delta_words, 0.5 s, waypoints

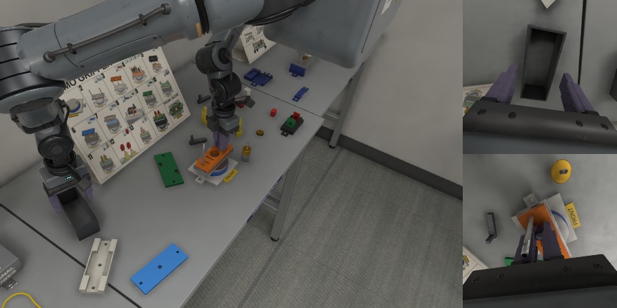R 33 782 856, 1 100 0, 65 0 -76, 15. L -336 781 610, -1 100 0, -78 -1 -62, 70. Base. Camera 858, 6 69 72, 100 -8 0

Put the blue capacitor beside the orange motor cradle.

R down 1 tipaway 0 open 27 L right 0 cw 1 B500500500
